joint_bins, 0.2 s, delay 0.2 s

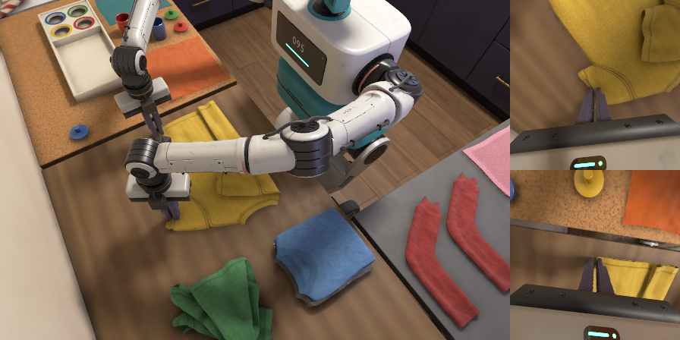R joints 111 24 -115 81 112 -77 -40, 528 -134 15, 0 0 -100, -100 -1 0, 7. L joints 107 13 -118 56 -63 80 -84, 597 133 15, 0 0 -100, -86 50 0, 6. Torso joints 213. Base. Camera 594 540 808, -26 -44 -86, -86 52 -1

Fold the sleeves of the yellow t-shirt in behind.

128 129 128 130 128 128 129 4 129 130 128 131 128 127 129 2 128 128 128 128
